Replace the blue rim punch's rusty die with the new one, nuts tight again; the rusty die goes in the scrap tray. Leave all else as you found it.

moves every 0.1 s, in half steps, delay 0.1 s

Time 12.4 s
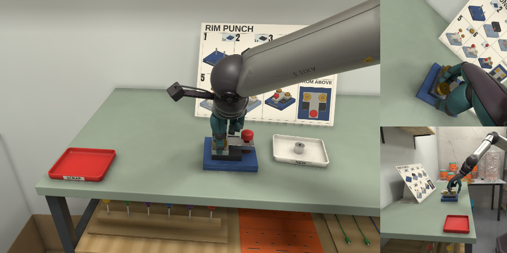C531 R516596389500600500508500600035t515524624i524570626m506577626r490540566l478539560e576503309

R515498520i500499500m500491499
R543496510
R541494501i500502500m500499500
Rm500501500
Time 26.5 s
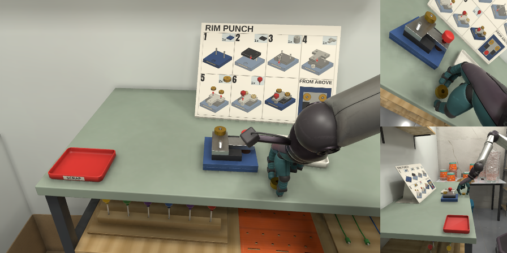C531 R550609370500600500508500600040t515519624i524574625m506574625r490541560l478540555e599496300

R502460496t500503500i499500500m501500500r500499506l501499504
R501428498t500511499i500496500m500495499r500499503l500500501e504458467
R501404498t501517497i499492499m500492498r500500498l500500498
R498392504t500499500i500498500m500499500r500500501l500500501
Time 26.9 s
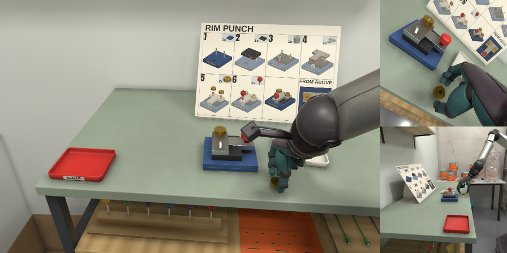C531 R550602370500600500508500600034t515525624i523573625m506573624r490540565l478539558e599490296

R493392512t500493501m500502501
R474410539i501503501r500500502
R452440575r500500501
R434472606
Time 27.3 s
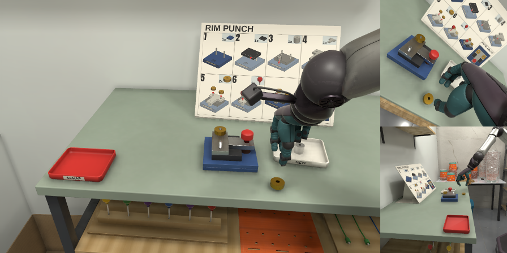C531 R548586373500600500508500600037t515521624i524573625m506573625r490540565l478539560e597485293

R421490625
R420498627
R422498623
R434508604
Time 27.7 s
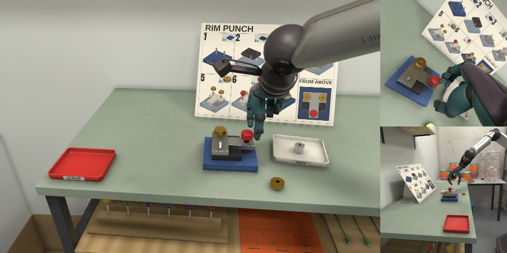C531 R535584393500600499508501600037t515521624i524573626m506573625r490540566l478539560e588499305

R451526577
R471532546
R488526523
hold
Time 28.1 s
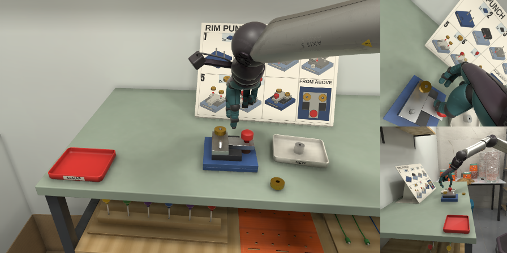C531 R527588406500600499508501600037t515521624i524573626m506573625r490540566l478539560e580509312

hold
hold
R502498496
hold
